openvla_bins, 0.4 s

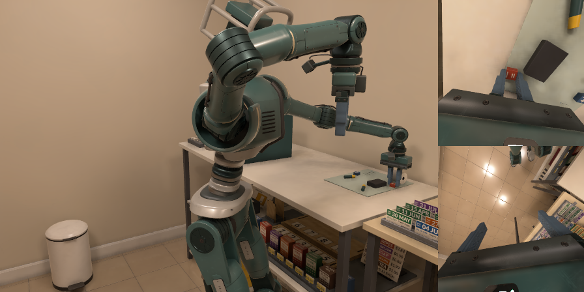R 283 -48 845, 2 97 24, 35 -23 91, 110. L 735 154 1540, 2 97 24, -62 -17 76, 22. Base. Camera 562, -2 -97 -24

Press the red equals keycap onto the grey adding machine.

128 128 128 128 128 128 255 125 79 117 128 128 128 28 128 128 128
